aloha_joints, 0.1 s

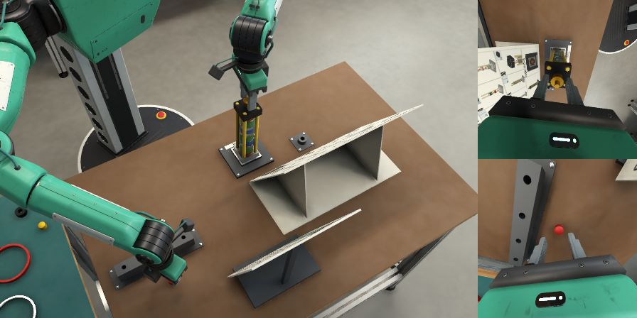R joints 91 45 -111 69 -82 71 -77, 704 -402 55, 0 0 -100, 98 18 0, 44. L joints 110 19 -104 90 109 -82 131, 598 27 259, 0 0 -100, -89 45 0, 35. Torso joints 605. Camera 1061 -548 1080, -36 42 -83, 76 65 0
[1.915, 0.331, -1.820, 1.570, 1.894, -1.438, 2.284, 0.32, 1.584, 0.780, -1.932, 1.201, -1.430, 1.247, -1.353, 0.40, 0.605]

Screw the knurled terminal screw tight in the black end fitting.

[1.951, 0.320, -1.871, 1.568, 1.931, -1.405, 2.749, 0.32, 1.583, 0.779, -1.932, 1.199, -1.430, 1.246, -1.353, 0.40, 0.606]
